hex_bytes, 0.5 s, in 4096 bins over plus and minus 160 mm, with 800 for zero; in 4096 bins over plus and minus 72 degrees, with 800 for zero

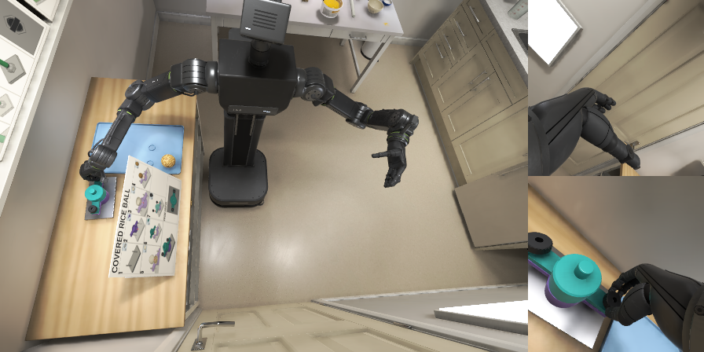R -554 1085 393, 0 100 0, -100 0 -10, 19, tips 10 23 104, 20 54 105, 4 55 105, -8 36 47, -18 35 43. L 466 639 305, -85 2 -52, -51 -20 83, 81, tips 13 10 103, 18 -89 104, 3 -89 105, -11 -90 102, -24 -88 86. Base. Camera 1161, 14 92 38, 99 -15 0

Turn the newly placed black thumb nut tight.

80A7FC7FF800800800B2A7476558B98318ED84F7FC8EC85F8107F08018008008008018047FF800800800000800800800800800800800800800800800800800800800800800800
